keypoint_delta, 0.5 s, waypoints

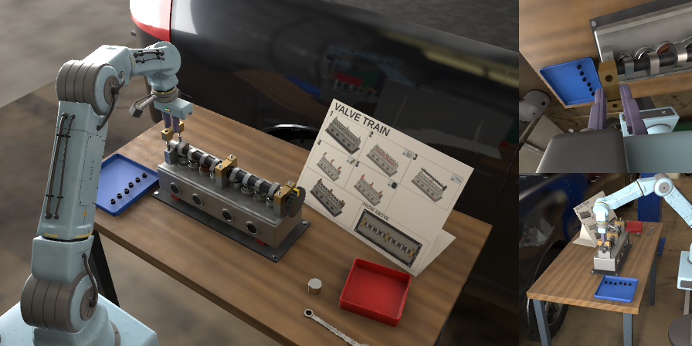R -248 813 1179, 1 100 0, 82 0 -57, 19. Base. Camera 1030, 0 64 77, 100 0 0

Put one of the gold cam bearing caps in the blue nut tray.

R478492505516499490485500511 B500500500
